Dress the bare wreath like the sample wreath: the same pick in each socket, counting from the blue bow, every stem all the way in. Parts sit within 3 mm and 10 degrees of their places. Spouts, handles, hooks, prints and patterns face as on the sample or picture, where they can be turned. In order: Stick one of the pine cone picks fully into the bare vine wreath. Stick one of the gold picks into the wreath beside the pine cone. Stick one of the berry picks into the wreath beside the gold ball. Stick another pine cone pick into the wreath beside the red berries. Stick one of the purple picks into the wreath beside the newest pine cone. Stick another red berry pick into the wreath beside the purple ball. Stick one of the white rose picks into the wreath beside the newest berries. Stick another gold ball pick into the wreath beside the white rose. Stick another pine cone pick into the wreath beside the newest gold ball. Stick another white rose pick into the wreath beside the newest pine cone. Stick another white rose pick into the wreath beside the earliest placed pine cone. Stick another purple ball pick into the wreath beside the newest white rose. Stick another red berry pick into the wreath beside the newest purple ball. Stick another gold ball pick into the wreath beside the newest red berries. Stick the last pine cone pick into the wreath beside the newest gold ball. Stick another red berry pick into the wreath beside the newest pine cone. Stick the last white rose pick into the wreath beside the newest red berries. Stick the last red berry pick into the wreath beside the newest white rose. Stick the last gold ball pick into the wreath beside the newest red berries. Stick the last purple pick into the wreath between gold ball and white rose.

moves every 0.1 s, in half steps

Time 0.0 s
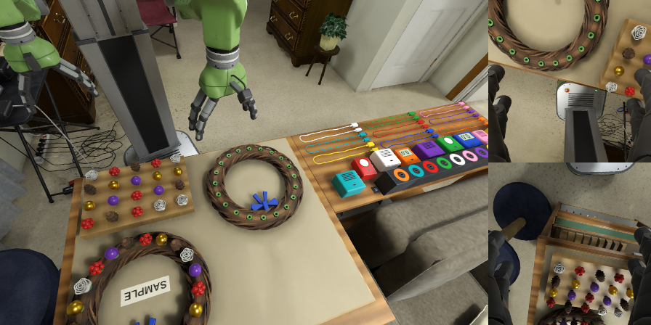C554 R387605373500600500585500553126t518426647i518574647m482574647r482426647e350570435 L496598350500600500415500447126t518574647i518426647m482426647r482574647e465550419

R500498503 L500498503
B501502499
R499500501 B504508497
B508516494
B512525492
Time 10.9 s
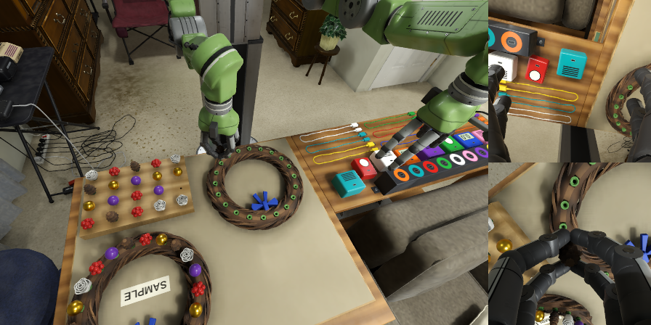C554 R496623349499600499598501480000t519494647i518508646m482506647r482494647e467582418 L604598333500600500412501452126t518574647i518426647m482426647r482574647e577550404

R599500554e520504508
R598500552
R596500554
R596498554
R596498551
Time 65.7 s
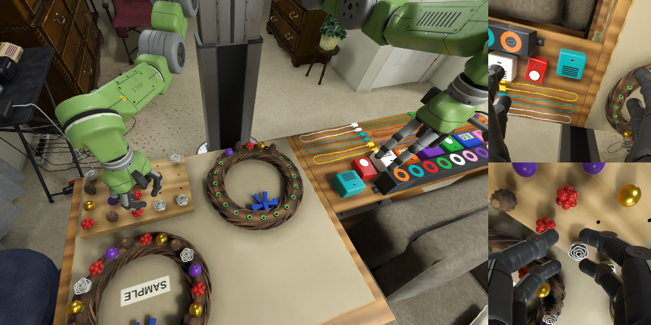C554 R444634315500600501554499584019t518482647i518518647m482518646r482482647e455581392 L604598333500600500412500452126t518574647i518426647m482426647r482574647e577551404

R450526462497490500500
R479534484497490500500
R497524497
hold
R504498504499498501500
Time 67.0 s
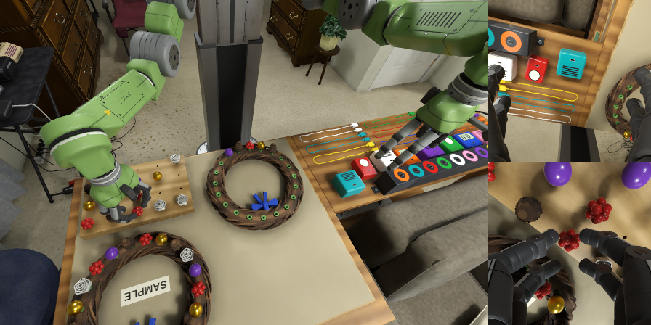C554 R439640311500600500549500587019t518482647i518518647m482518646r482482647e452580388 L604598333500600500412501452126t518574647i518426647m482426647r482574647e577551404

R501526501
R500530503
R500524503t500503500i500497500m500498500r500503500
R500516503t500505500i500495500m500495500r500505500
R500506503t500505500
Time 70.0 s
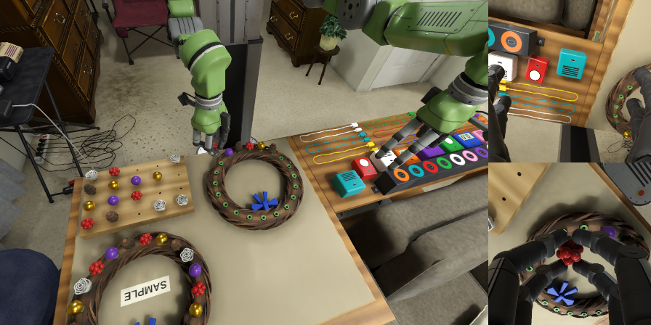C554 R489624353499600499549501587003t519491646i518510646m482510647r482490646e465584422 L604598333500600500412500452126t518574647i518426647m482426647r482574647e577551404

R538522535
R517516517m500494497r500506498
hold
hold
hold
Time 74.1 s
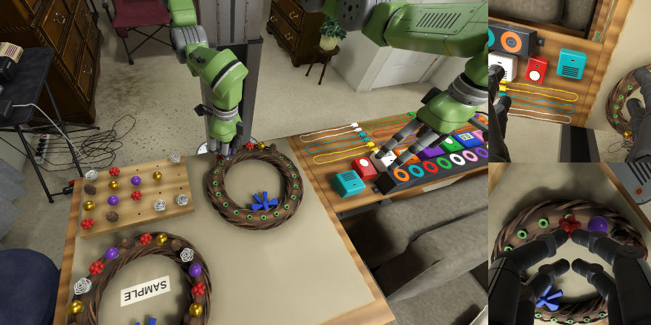C554 R497633353500600500545500589001t519492647i518509647m482509647r482493647e466590422 L604598333500600500412500452126t518574647i518426647m482426647r482574647e577552404

R499510504t500505500i500495500m500495500
R499512501t500504498i500494497m500494497r500506497
R499518501t500508497i500489495m500488495r500512494
R497524503t500510495i500485493m500485493r500516492
R497526503
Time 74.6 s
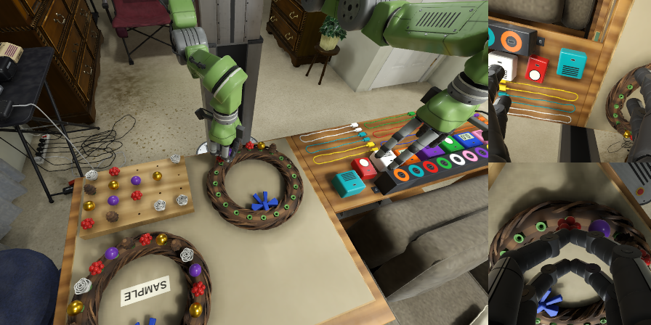C554 R497637354500600500545500589000t519495646i518506646m482506646r482495647e466591422 L604598333500600500412500452126t518574647i518426647m482426647r482574647e577552404

R497524503
R497522503
R497518503
R497514503
hold
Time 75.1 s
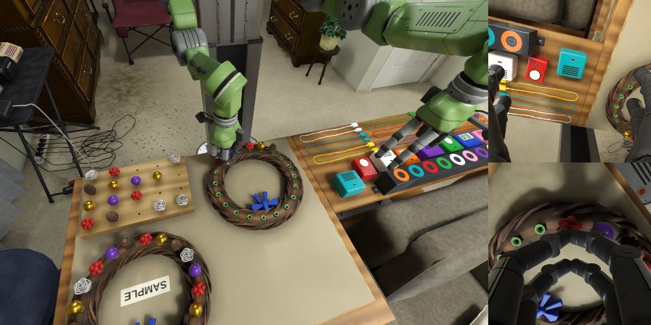C554 R497639353500600499545500589000t519496646i518506646m482506647r482495647e466592423 L604598334500600500412500452126t518574647i518426647m482426647r482574647e577551404

hold
R497498503
R494480500501498499500r500514493
R479464479500492500500t500504497i500492496m500492495r500508495
R456460456500486500500t500494500i500503499m500503499r500496499
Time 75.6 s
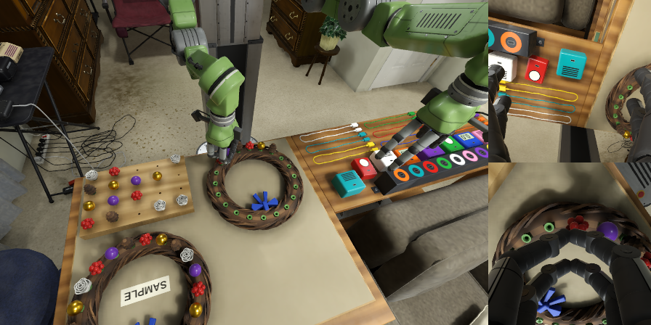C554 R494634350500600500541500591000t519494646i518506646m482506646r482495646e466591421 L604598333500600500412500452126t518574647i518426647m482426647r482574647e577552404

R439474436499484499500t500488500i500511500m500511500r500488500
R432490424500484500500t500489501i500512501m500511501r500488501
R429498418499484501500r500490501
R428500417499484501500
R429506421499484501500
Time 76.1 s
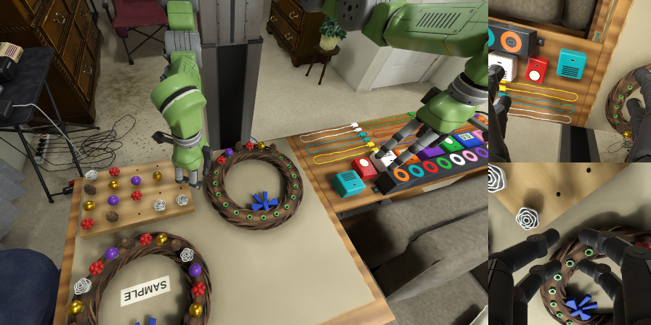C554 R476633329500600501528499596018t519483647i518517647m482517647r482483647e465586406 L604598333500600500412500452126t518574647i518426647m482426647r482574647e577552404

R438510429497484500500
R456522453497484500500
R477530477499486501500
R493522493499490501500
hold
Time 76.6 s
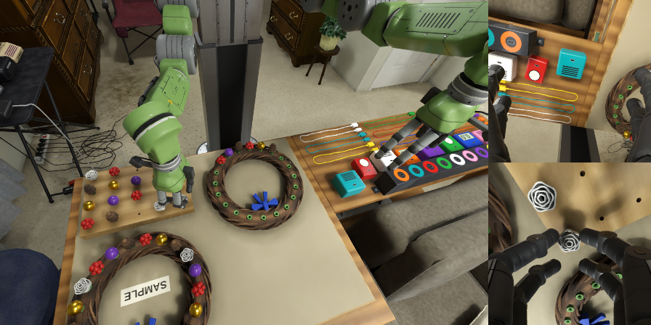C554 R468638320500600501516499599019t519482647i518518647m482518647r482482647e463584397 L604598333500600500412501452126t518574647i518426647m482426647r482574647e577552404

hold
hold
hold
hold
R500514503
R500528503
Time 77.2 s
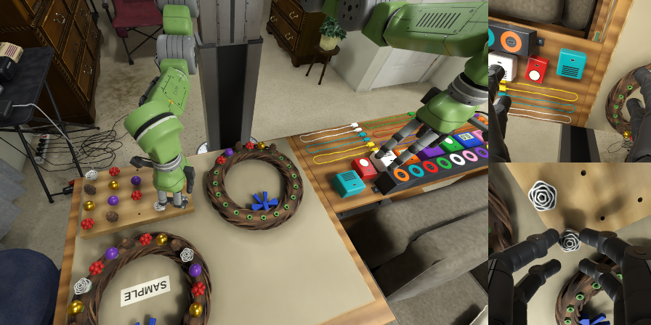C554 R468639320500600500516500599019t519482647i518518647m482518647r482482647e463585397 L604598333500600500412501452126t518574647i518426647m482426647r482574647e577552404

R500530503
R499524501t500504500i500497500m500497500r500504500
R499516501t500506500i500495500m500494500r500506500
R500508503t500506500i500495500
Rt500506500i500494500m500494500r500506500
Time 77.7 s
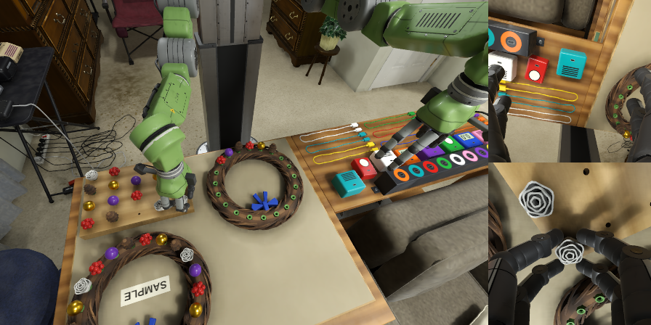C554 R468645320500600500516500599011t519487647i518514647m482514647r482486647e463587397 L604598333500600500412501452126t518574647i518426647m482426647r482574647e577552404

Ri500494500m500494500r500506500
Rt500503498i500496498m500496498r500505498
Rt500505497i500493496m500492496r500508496
Ri500493496r500507496
Rt499506498i500492497m500493497r500507497
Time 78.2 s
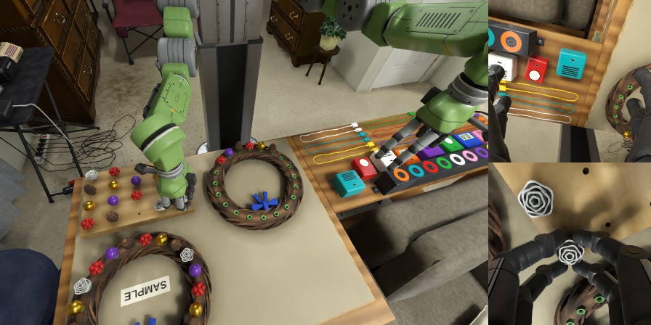C554 R468645320500600500516500599004t519491646i518511646m482510646r482490646e463587397 L604598333500600500412500452126t518574647i518426647m482426647r482574647e577552404

Ri500493498m500494498r500506498
R499496501t499505499
R500482503
R500466503
R500446503
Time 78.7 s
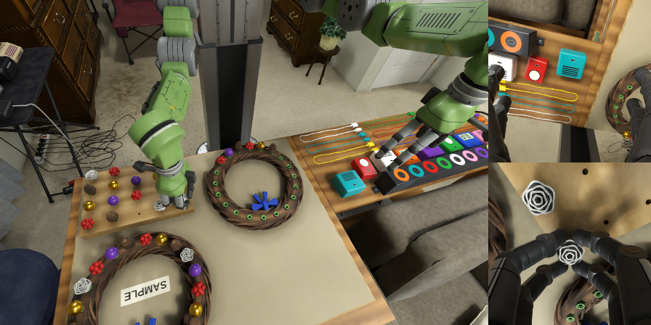C554 R468642320500600500516500599003t519491647i518511646m482510646r482490646e463586397 L604598333500600500412501452126t518574647i518426647m482426647r482574647e577552404

R503432506
R514420520
R531420540
R551446565
R565478582
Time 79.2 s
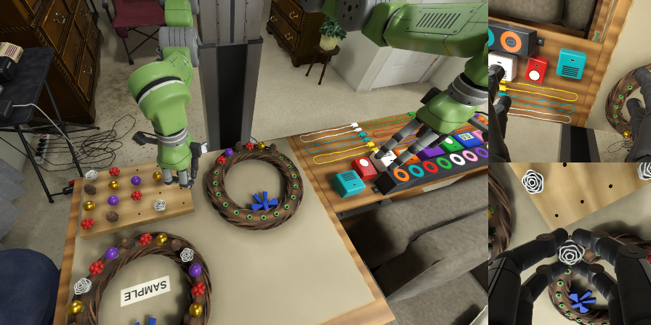C554 R474624328500600499516501599003t519491647i518511646m482510646r482490646e464581403 L604598333500600500412501452126t518574647i518426647m482426647r482574647e577551404

R572496589
R569502583
R552514564
R533522541
R514516520
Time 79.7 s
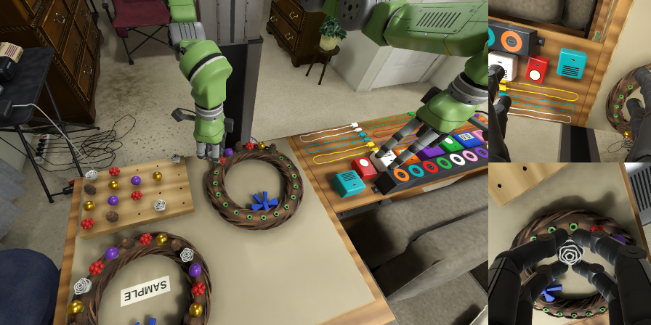C554 R489626346500600499516501599003t519491647i518511646m482510646r482490646e466585416 L604598333500600500412500452126t518574647i518426647m482426647r482574647e577551404

hold
R500500503
hold
R500502503500498500500
R500512503500488500500
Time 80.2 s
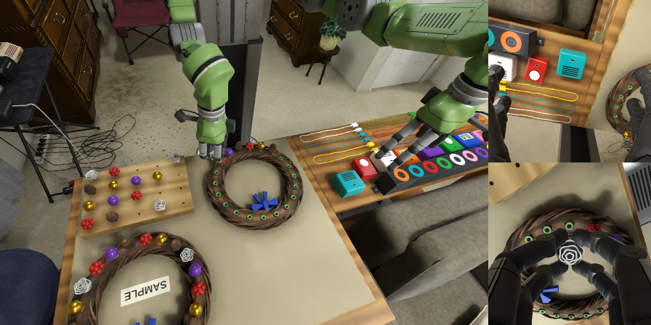C554 R489627346500600500516500599003t519491647i518511646m482510646r482490646e466586417 L604598333500600500412500452126t518574647i518426647m482426647r482574647e577552404

R500528503500476500500
R499538501500470500500
R500540500499472499500
R499534501499482499500
R500524503
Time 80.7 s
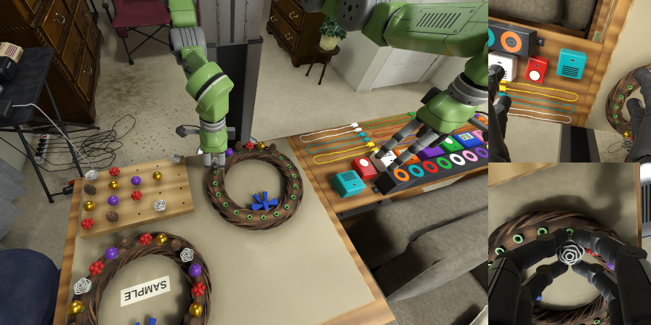C554 R490635346500600500495500600003t519492647i518510646m482510646r482490646e466589418 L604598333500600500412500452126t518574647i518426647m482426647r482574647e577552404

R500516503
R500512503m500494498
R497508503t499501499i500497499m500497499r500503499
Rt499496500i500502500m500503500r500497500
Rt499492500i500506500m500507500r500493500
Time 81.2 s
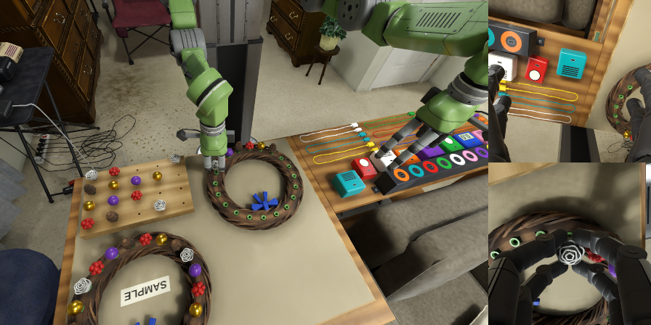C554 R489639346500600500494500600004t519490646i518511646m482510646r482490646e466590419 L604598333500600500412500452126t518574647i518426647m482426647r482574647e577552404

R500502503t499492500i500507500m500508500r500493500
Rt500493500i500507501m500507501r500493501
Rt500497500i500503501m500503501
Rt500499500i500501500r500499500
Rt500501500
Ri500499500m500499500
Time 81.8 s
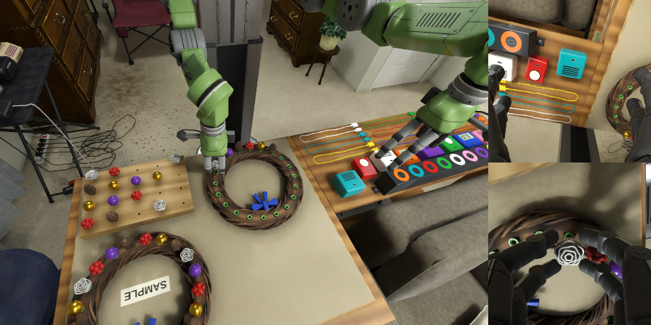C554 R490639346500600500494500600018t518483646i518517646m482517647r482483646e466590419 L604598333500600500412500452126t518574647i518426647m482426647r482574647e577552404

hold
hold
R499478501
R501460501t500502500i500497500m500497500r500502500
R508464503t500504500i500494500m500495500r500505500
R518480504t500504500m500495500
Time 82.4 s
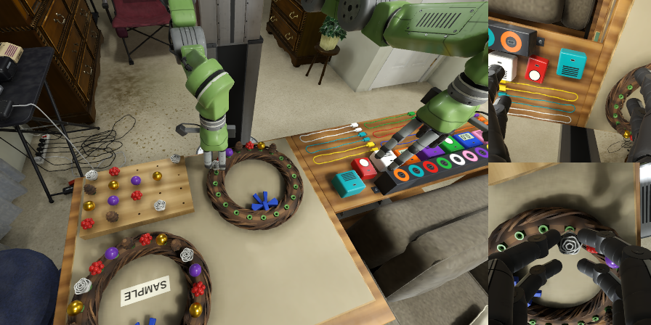C554 R490634346501600500494500600014t518485646i518515647m482515647r482484646e466588418 L604598333500600500412500452126t518574647i518426647m482426647r482574647e577551404

R520492503t500504500i500494500m500495500r500505500
R518498501t500504500i500494500m500495500r500505500
R510502501t500504500i500494500m500495500r500505500
R503506503t500504500i500494500m500494500r500505500
R500510503t500504500m500495500r500505500
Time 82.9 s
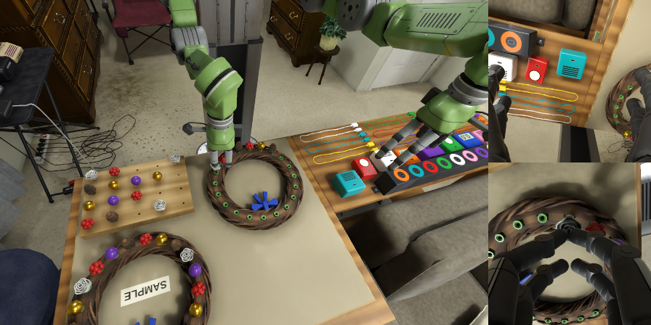C554 R494633347500600500494500600000t518491646i518506647m482508647r482491647e467588417 L604598333500600500412500452126t518574647i518426647m482426647r482574647e577552404

R499512501t500504500r500505500
R497518503t500501500i500497499m500497499r500502499
R497524503t500504498i500494497m500493497r500506497
R499526501t500505498m500492497r500506497
R499526501t500505498
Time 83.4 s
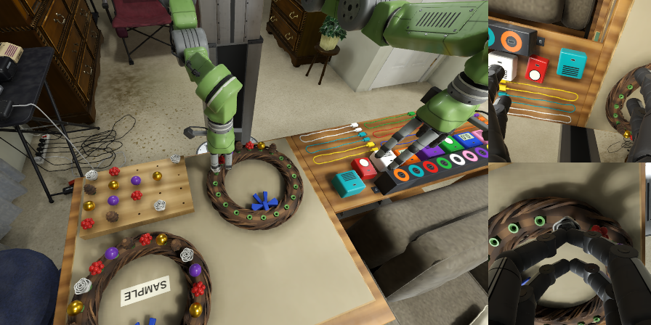C554 R494637347500600500494500600000t518492647i518504646m482506647r482493647e467590417 L604598333500600500412500452126t518574647i518426647m482426647r482574647e577552404

R497522503t500506498i500493498m500491496r500508497
R497518503t500508496i500490496m500488494r500511495
R497514503t500507497i500492497m500490495r500510496
Rt500508497i500491497m500489495r500511496
Rt500509496i500490496m500488494r500512494
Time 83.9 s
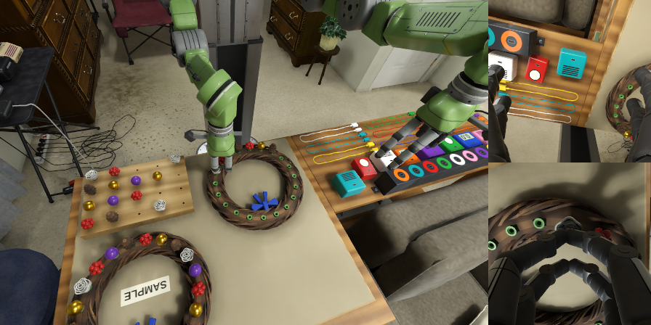C554 R494640346500600499494501600000t518492647i518503645m482505647r482493647e467591418 L604598334500600500412500452126t518574647i518426647m482426647r482574647e577552404

Rt500510496i500489496m500486494r500514494
R497508503t500511495i500488495m500485493r500514493
R497496503
R493480504m500486493
R472464500500498500500t500506497i500493497m500492495r500508496
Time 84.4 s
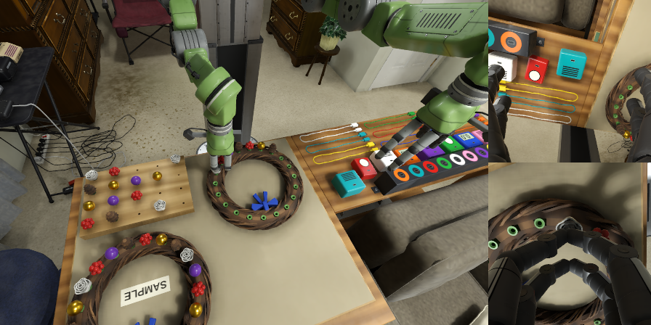C554 R493637346500600500494500600000t518492647i518504646m482505647r482494647e467590418 L604598333500600500412500452126t518574647i518426647m482426647r482574647e577552404

R446458494t500498499i500504499m500502498r500498498
R421472492500496500500t500493500i500511501m500510500r500492500
R404490489500496500500t500493500i500511500m500510500r500491500
R398498489500496500500i500509501r500493501
R398500486500496500500
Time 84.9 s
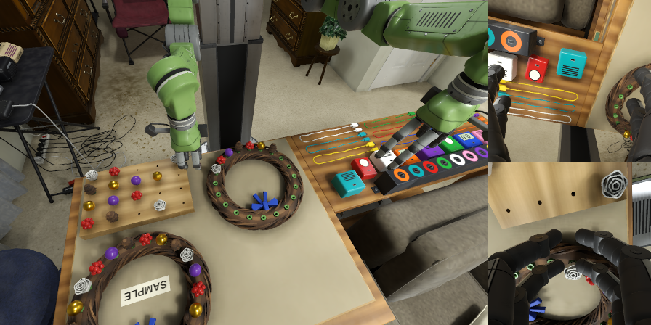C554 R471632343501600500490500600013t518485646i518514646m482514646r482485646e463587418 L604598333500600500412500452126t518574647i518426647m482426647r482574647e577552404

R398500486501496501500
R401502486500496503500
R409512489499496501500
R421524492499496501500
R450532496500496503500
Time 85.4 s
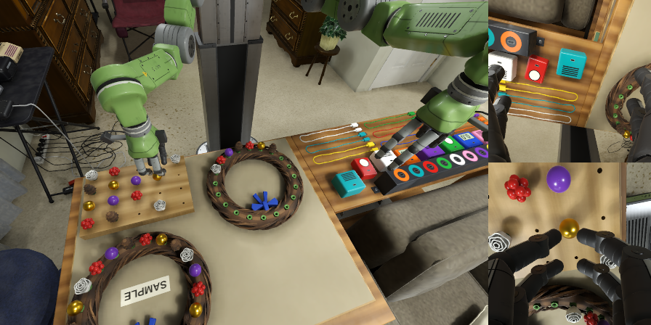C554 R447636340501600500487500599014t518485646i518515646m482515646r482485646e458587415 L604598333500600500412500452126t518574647i518426647m482426647r482574647e577552404

R480534500500496503500
R499522501
hold
hold
R500498503
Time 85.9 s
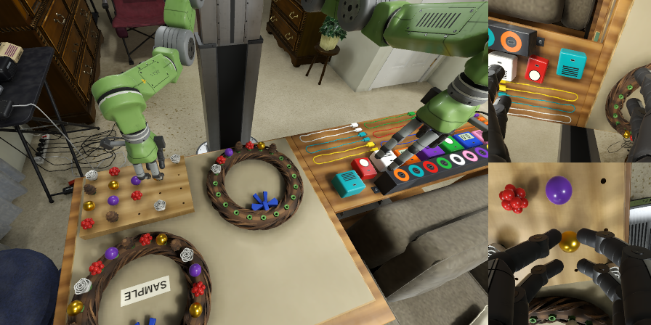C554 R446640340500600500485500599014t518485646i518515646m482515646r482485646e457588415 L604598333500600500412500452126t518574647i518426647m482426647r482574647e577552404

R499502501
R499514501
R500526503
R500528503
R501524501t500503500i500497500m500498500r500502500
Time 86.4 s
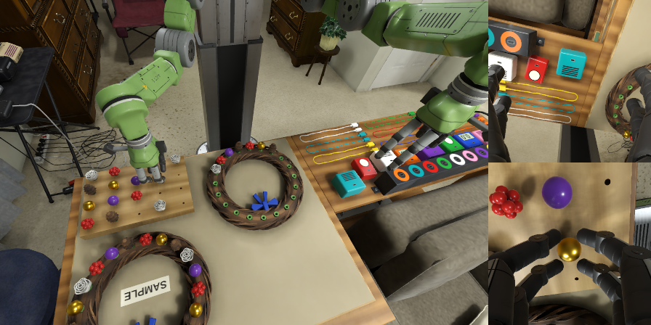C554 R446645340500600500485500599014t518485646i518515647m482515646r482485646e457590416 L604598333500600500412501452126t518574647i518426647m482426647r482574647e577552404

R501516501t500505500i500495500m500496500r500504500
R500508503m500496500
Rt500505500i500495500m500495500r500505500
Rt500505500i500495500m500495500r500505500
Rt500505500i500495500m500495500
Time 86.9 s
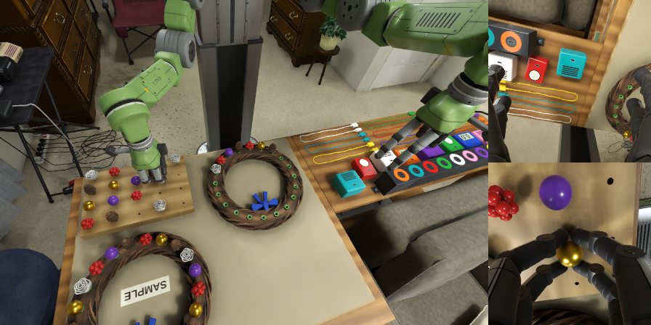C554 R446647340500600500485500599000t518492647i518509647m482509647r482491647e457591416 L604598333500600500412501452126t518574647i518426647m482426647r482574647e577552404

Rt500504500i500495500m500495500r500505500
Rt500501500i500498500m500497500r500502500
R499496501t500503498i500494497m500495498r500505498
R499484501
R500466503t500505498i500493497m500494497r500506497
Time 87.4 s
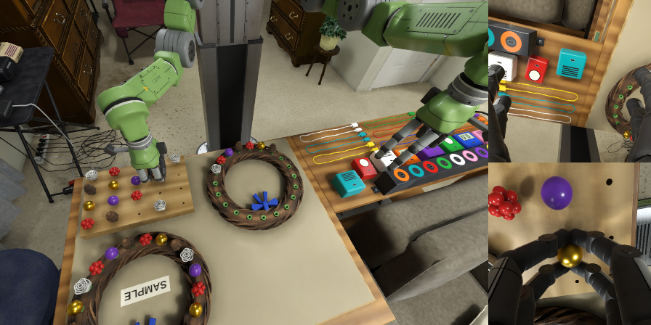C554 R446645340500600500485500599000t518494646i518507646m482507646r482493646e457590416 L604598333500600500412501452126t518574647i518426647m482426647r482574647e577552404

R500446503m500495498
R503430503r500505498
R517416500
R538414499
R569440496
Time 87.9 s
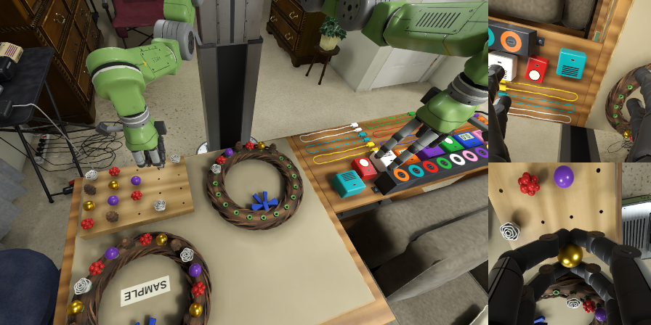C554 R451626339500600499485501599000t519494647i518507647m482507646r482493646e458584414 L604598333500600500412501452126t518574647i518426647m482426647r482574647e577551404

R598472496
R612492496
R613496494
R609500493
R603502493
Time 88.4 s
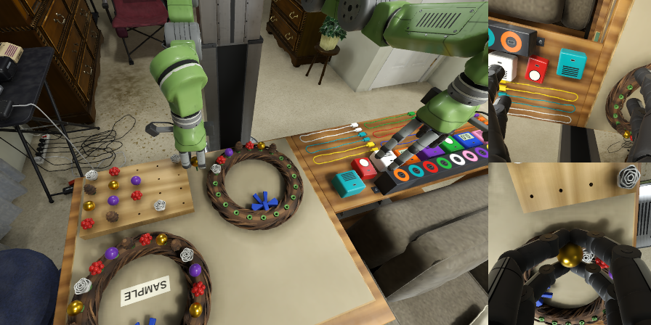C554 R480624337499600500485500599000t519494647i518507647m482507646r482493646e465582411 L604598333500600500412501452126t518574647i518426647m482426647r482574647e577552404

R579510497
R548518500
R521514501
hold
hold
